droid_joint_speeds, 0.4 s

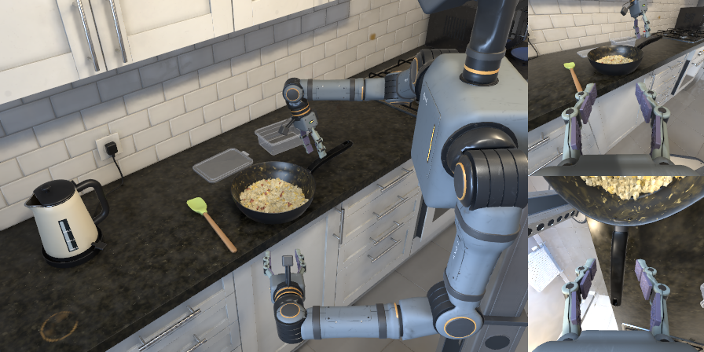R joints 0 57 87 60 -107 -40, 349 -489 133, -32 7 -94, 58 -77 -26, 62. L joints -4 4 88 86 -81 -95, 429 16 139, 14 -98 -16, -99 -14 0, 62. Torso joints 926. Camera 367 845 999, 10 -80 -59, -100 -9 -4

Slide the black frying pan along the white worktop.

[-0.06, -0.13, -0.07, -0.14, 0.11, -0.06, 0.41, 0.00, 0.00, 0.00, 0.00, 0.00, 0.00, 0.41, 0.000]
